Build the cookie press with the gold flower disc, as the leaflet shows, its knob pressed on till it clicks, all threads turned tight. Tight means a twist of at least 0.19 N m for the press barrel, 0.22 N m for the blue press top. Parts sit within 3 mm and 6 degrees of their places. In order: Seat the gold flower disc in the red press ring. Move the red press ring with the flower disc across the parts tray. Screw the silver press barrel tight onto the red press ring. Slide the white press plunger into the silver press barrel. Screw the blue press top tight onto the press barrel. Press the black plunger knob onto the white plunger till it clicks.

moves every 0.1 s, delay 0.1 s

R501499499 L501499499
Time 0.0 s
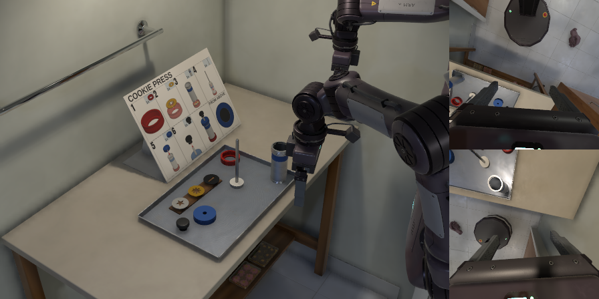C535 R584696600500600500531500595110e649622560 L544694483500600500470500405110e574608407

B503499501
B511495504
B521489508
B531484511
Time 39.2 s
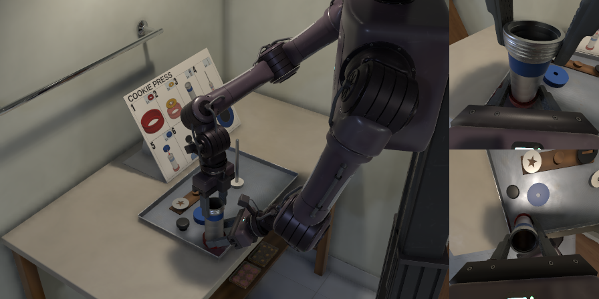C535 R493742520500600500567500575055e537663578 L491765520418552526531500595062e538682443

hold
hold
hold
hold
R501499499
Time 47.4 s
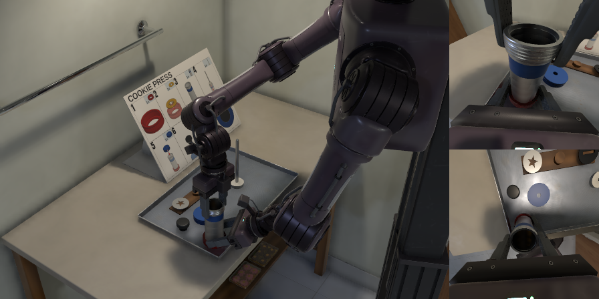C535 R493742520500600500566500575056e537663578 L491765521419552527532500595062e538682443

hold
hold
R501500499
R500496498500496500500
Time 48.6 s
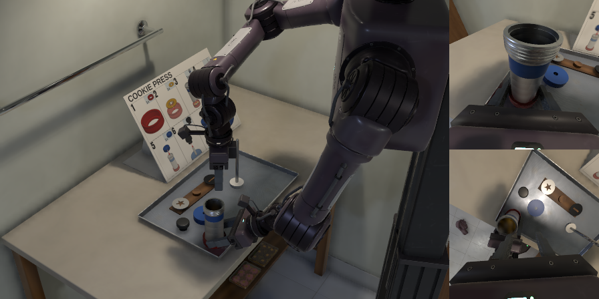C535 R498727537500600500485500599035e530634598 L491765520419552526530499595062e538682443

R516492555500467500500e531476539
R516492556500466500500
R515492555500466500500
R514492552501467500500
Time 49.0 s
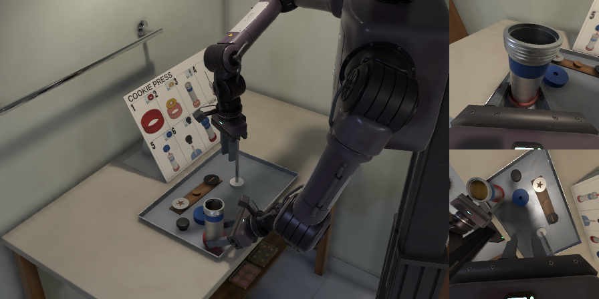C535 R505723562500600499439500579028e547625614 L491765520418552526530500595062e538682443

R513493548501470500500
R511495538500475500500
R508496527500482500500
R505497515501489499500
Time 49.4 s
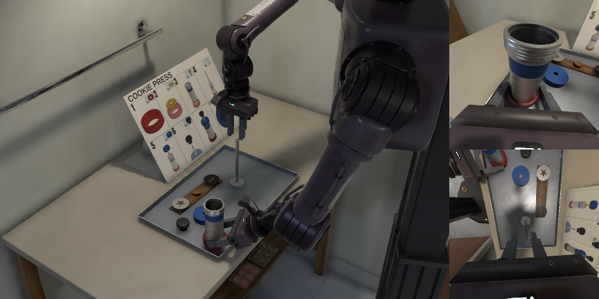C535 R510721579500600499414500551028e561620621 L491765520418552526530500595062e538682443

R502498506
hold
hold
hold
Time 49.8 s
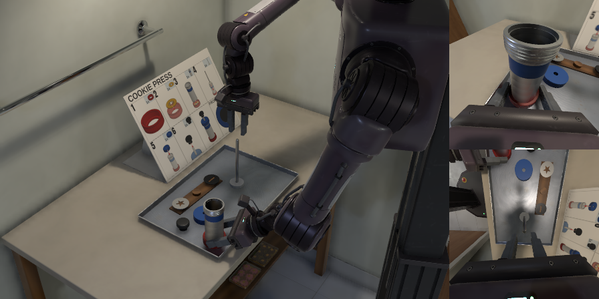C535 R510721581500600500412500548028e562620622 L491765520419552526530499595062e538682443

R501506499
R501512499
R501518499
R500520498500500501500e493505497
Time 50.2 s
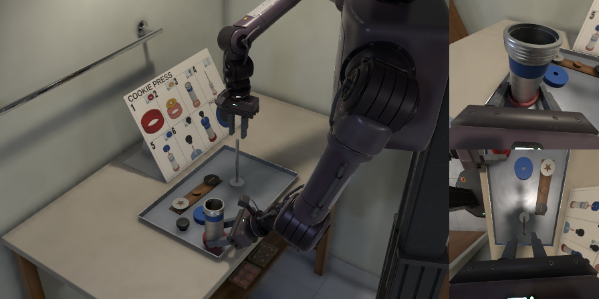C535 R510726581500600500412500548028e561622621 L491765520418552526530500595062e538682443

R501518499
R501513499
R501507499
hold
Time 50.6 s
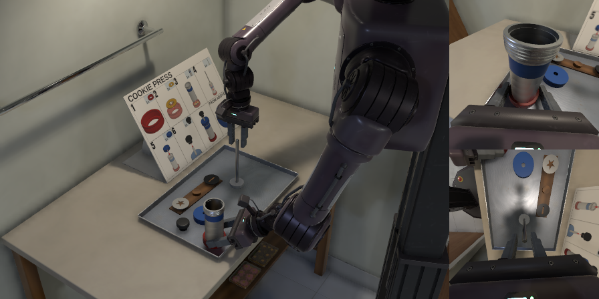C535 R510732581500600500412500548028e559623620 L491765520418552526530500595062e538682443

R501499499
R501499499500500500480
hold
hold
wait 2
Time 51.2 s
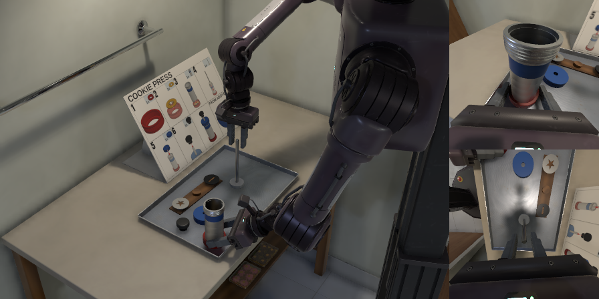C535 R510732581500600500412500548015e559623620 L491765520418552526530500595062e538682443

hold
R501499499500500500497
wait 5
R500499498
hold
hold
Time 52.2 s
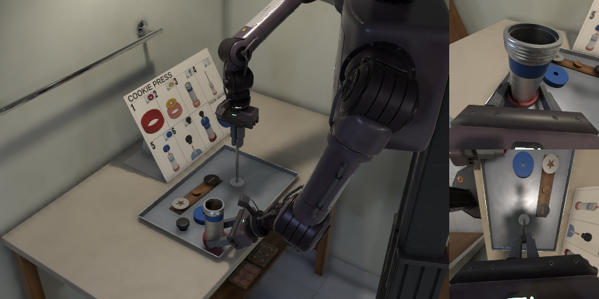C535 R510732581500600500412500548009e559623620 L491765520418552526530500595062e538682443

hold
R501490498
R501480496500498500500
R498470488500491500500
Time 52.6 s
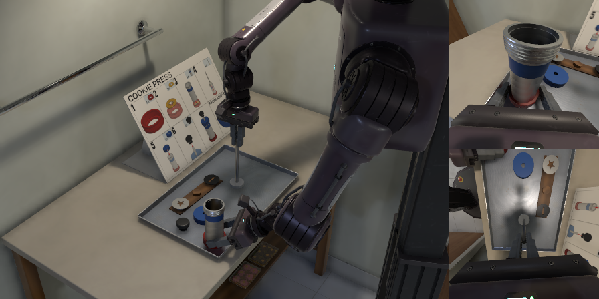C535 R510729580500600500412500547009e560622621 L491765520418552526530500595062e538682443

R495464477500482500500
R491460465500473500500
R490459458501467500500e468484487
R489460454500465500500e461473482
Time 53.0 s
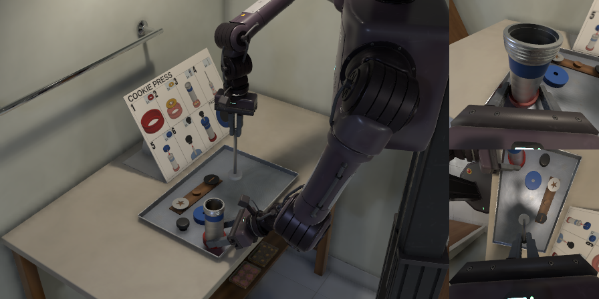C535 R507714569500600500402500517009e551617618 L491765520418552526530500595062e538682443

R489462453500465500500e460462477
R490468453500465500500e460464470
R489474450500465500500e460469463
R487484446500465500500e460475456
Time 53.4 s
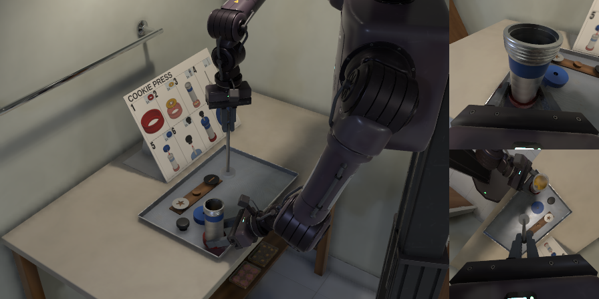C535 R501699549500600500407500464009e534602606 L491765520418552526530499595062e538682443

R485492442500465500500e461484451
R486498443500467500500e466494451
R489502449500471500500e473499456
R494503468500478500500e484500470
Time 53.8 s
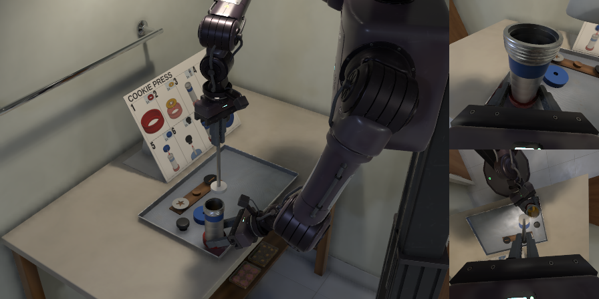C535 R494696525500600501437501423009e518597585 L491765520419552526531499595062e538682443

R498503487499486500500
R500502498499493501500
hold
hold
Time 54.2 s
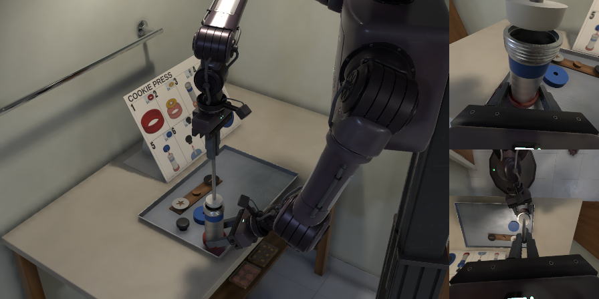C535 R493697519500600500452500412009e517597582 L491765520419552526531500595062e538682443

hold
R501504500
R501509501
R501511501
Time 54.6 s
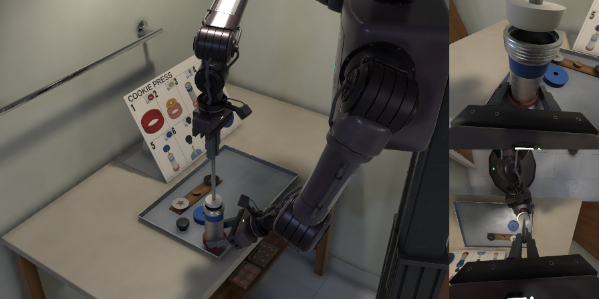C535 R493699519500600500452500412009e517598582 L491765520419552526531499595062e538682443

R501511500
R501520500
R501533500
R501546500
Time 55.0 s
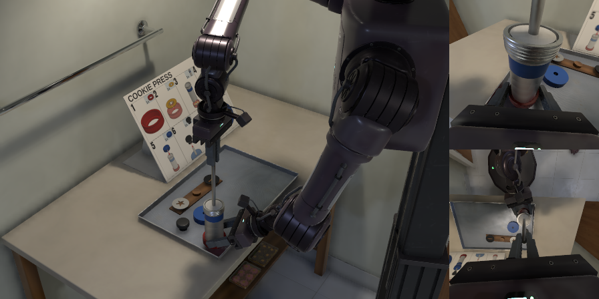C535 R493706520500600500452500412009e515604580 L491765520419552526531499595062e538682443

R501553500e493530489
R502548500
R502537500
R502524500
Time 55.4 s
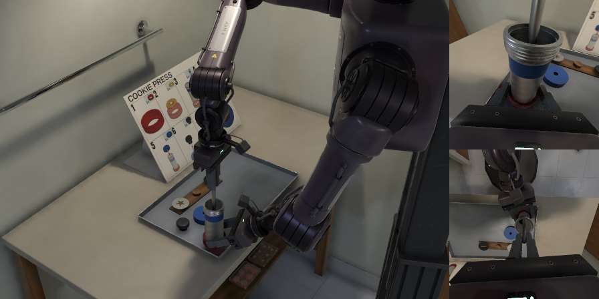C535 R493726520500600500452500412009e513615576 L491765520419552527531499595062e538682443

R502513500
R501506500
hold
hold
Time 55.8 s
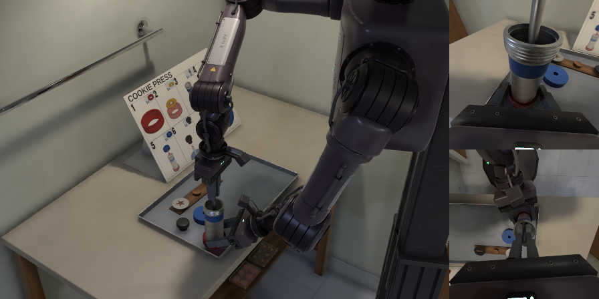C535 R493731520500600500452500412009e513617576 L491765520419552526531499595062e538682443

hold
R501501500500500500519
hold
hold
hold
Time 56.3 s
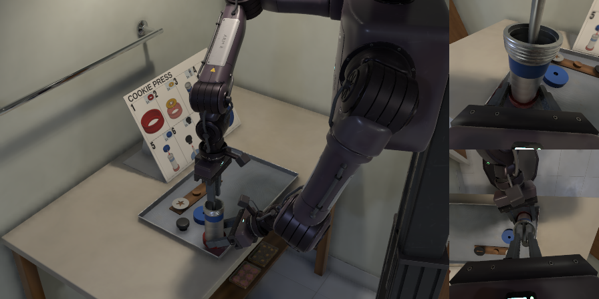C535 R493731520500600500452500412028e513617576 L491765520419552526531499595062e538682443

R501499499
hold
R501495499500499500500
R501487500500496500500
R501477501500492500500
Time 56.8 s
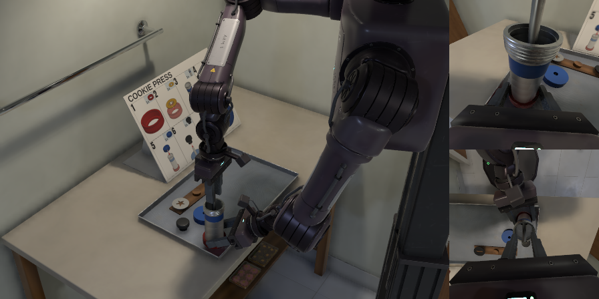C535 R493730520500600500453500412028e513616576 L491765520419552526531499595062e538682443

R500469503500488500500
R497470510500481500540
R495480519501473500540e505475510
R492496529500465500540e506481510
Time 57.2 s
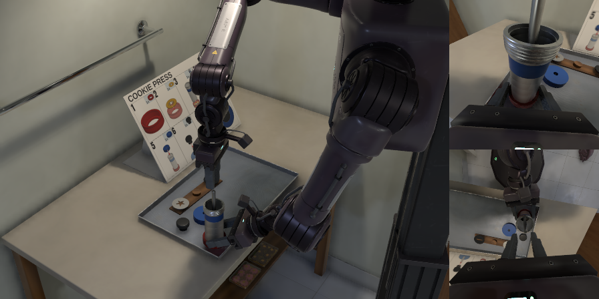C535 R492718523500600500476500403028e515605580 L491765520419552526531499595062e538682443

R489512536500460500540e507496515
R488525536500457500540e507517518
R491534530500456500527e506532516
R494543522500456500500e505542509
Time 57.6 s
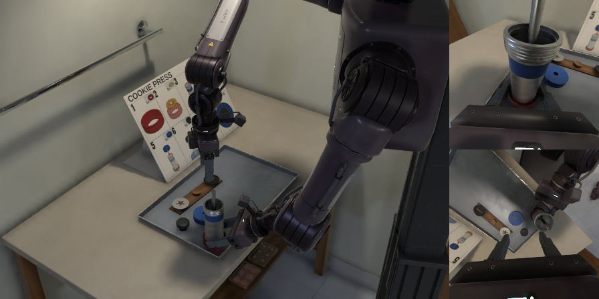C535 R487725538500600500536500407077e518610587 L491765520419552526531500595062e538682443

R497550513500456500500e504548501
R499551506501458501500e503544494
R500549502500461501500e502541488
R500539499500468501500e503533489
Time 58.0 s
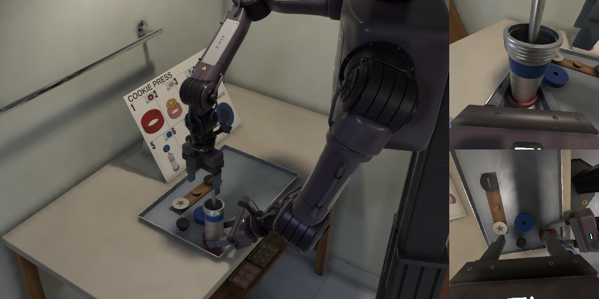C535 R486747543500600500585500447082e520629586 L491765520419552526531500595062e538682443

R501527499500477501500e502523490
R501515499500487500500
R501505499500495500500
R501500499
